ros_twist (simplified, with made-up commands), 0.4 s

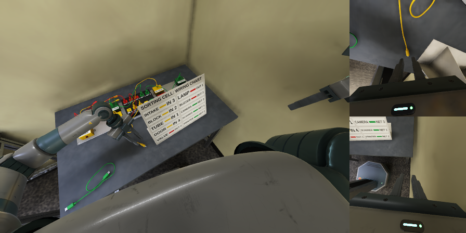R 227 -583 1147, 25 2 -97, 8 -100 0, 28. L 408 100 876, -30 -30 -91, 72 -70 0, 28. Base. Head -19 58. Camera 117 -24 1525, 49 -17 -85, -33 -95 0

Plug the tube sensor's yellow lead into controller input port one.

right_twist: {linear: {x: 0.000, y: 0.000, z: 0.000}, angular: {x: 0.00, y: 0.00, z: 0.00}}
right_gripper: {position: 0.028}
left_twist: {linear: {x: -0.006, y: -0.006, z: -0.035}, angular: {x: -0.23, y: 0.21, z: 0.00}}
left_gripper: {position: 0.028}
cmd_vel: {linear: {x: 0.000, y: 0.000}, angular: {z: 0.000}}
head: {pan: 0.00, tilt: 0.00}
